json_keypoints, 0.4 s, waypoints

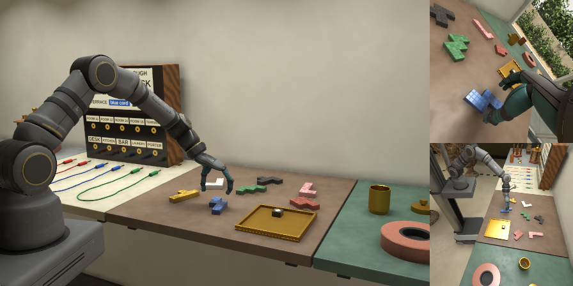R 503 -273 918, 0 0 -100, -3 -100 0, 64, tips 13 1 105, 20 78 105, 5 78 105. Base. Camera -571 -601 1302, 93 28 -21, 29 -96 -3
{"arm": {"points": [503.3, -273.3, 1037.9, 504.9, -231.3, 917.9, 502.0, -315.4, 917.9], "thumb": [12.7, 0.9, 104.5], "index": [19.7, 77.7, 105.4], "middle": [5.5, 77.7, 105.3]}, "base": [0.0, 0.0, 0.000]}

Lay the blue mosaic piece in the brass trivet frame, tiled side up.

{"arm": {"points": [505.3, -276.5, 987.5, 506.8, -234.4, 867.4, 504.5, -318.9, 867.5], "thumb": [12.9, 0.6, 104.5], "index": [19.6, 77.8, 105.4], "middle": [5.5, 77.9, 105.3]}}
